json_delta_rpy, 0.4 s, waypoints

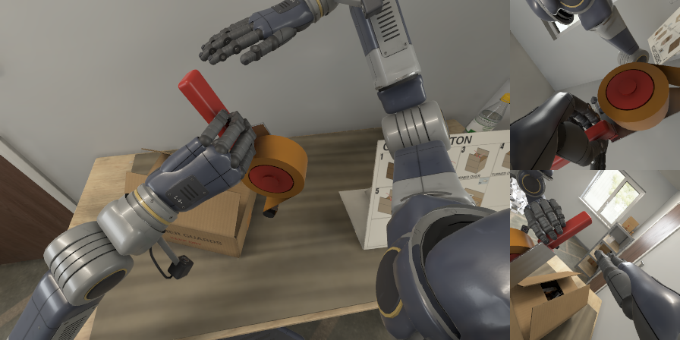R 498 -175 402, 3 33 -94, -4 94 33, 29, tips 55 104 74, 27 144 96, 4 153 102, -17 145 97, -40 123 85. L 362 -88 393, 82 -57 -4, 48 73 -49, 16, tips 16 -29 124, 23 -60 125, 4 -60 125, -13 -60 122, -27 -58 108. Base. Head -20 50. Camera 106 -28 624, 60 -22 -77, -34 -94 0

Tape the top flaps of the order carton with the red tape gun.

{"right": {"position": {"x": 30.8, "y": 96.0, "z": -108.9}, "rotation": {"roll": -3.0, "pitch": 2.2, "yaw": 16.3}, "grip": 0.30, "index": {"index_x": 0.4, "index_y": -0.1, "index_z": -0.4}, "middle": {"middle_x": -0.4, "middle_y": -0.3, "middle_z": 0.8}, "ring": {"ring_x": -0.5, "ring_y": 0.2, "ring_z": -0.1}, "little": {"little_x": 0.0, "little_y": 0.1, "little_z": -0.1}}, "left": {"position": {"x": -0.3, "y": 0.8, "z": 0.5}, "rotation": {"roll": -0.3, "pitch": 0.2, "yaw": 0.0}, "grip": 0.01, "thumb": {"thumb_x": 3.1, "thumb_y": -45.0, "thumb_z": -24.0}, "index": {"index_x": -2.6, "index_y": 20.7, "index_z": -9.5}, "middle": {"middle_x": 0.9, "middle_y": 9.6, "middle_z": -4.2}, "ring": {"ring_x": 0.8, "ring_y": 6.0, "ring_z": -2.1}, "little": {"little_x": 0.7, "little_y": 4.2, "little_z": -1.2}}, "base": {"forward": 0.0, "left": -0.1, "turn_left": 0.0}, "head": {"pan": -0.1, "tilt": 0.0}}
